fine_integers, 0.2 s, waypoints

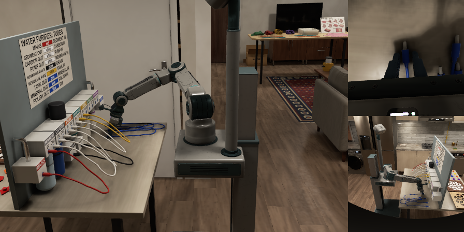R 576 -242 15, 34 5 -94, 17 -99 1, 23. Base. Camera 22 1564 768, 10 -94 -33, -100 -9 -4
57564,-24173,1484,-30650,-2584,-5429,2345,0,0,0

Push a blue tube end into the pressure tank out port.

57565,-24180,1373,-30649,-2575,-5424,41,23,0,3
